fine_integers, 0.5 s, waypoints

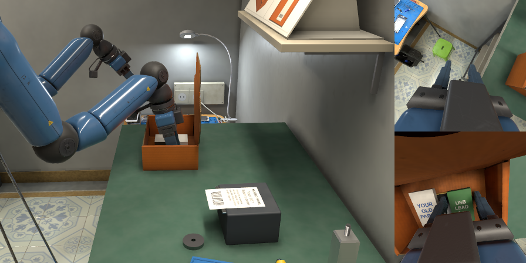R 538 -41 30, 22 -9 -97, -38 -93 0, 66. L 542 348 119, 62 0 -78, -1 -100 0, 44. Base. Camera 148 -1030 542, 39 83 -40, 91 -42 1
53765,-4116,2966,30174,-5896,3628,6605,54219,34760,11930,-29655,204,-10356,4356,0,0,0

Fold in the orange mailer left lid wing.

52129,-4230,11444,30518,-5834,4812,6605,54213,34756,11938,-29653,206,-10358,4356,-3,-8,-3
